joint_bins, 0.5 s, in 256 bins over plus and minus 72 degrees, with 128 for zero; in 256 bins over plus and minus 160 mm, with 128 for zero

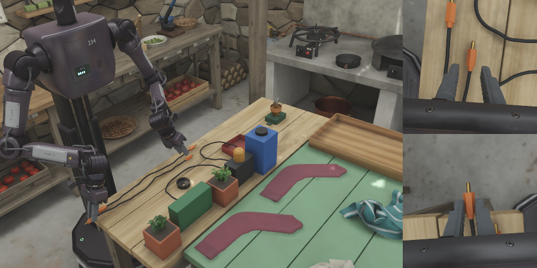R joints 1 29 -35 100 48 -95 81, 414 -293 34, 7 -38 -92, -100 3 -9, 14. L joints 4 24 -36 104 -12 -99 141, 417 185 50, 15 38 -91, 99 1 17, 30. Torso joints 828. Base. Camera 1421 -708 1014, -59 60 -55, 74 67 -7

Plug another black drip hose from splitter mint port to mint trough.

128 128 128 128 128 128 128 0 129 124 133 116 128 133 121 69 128 128 128 128
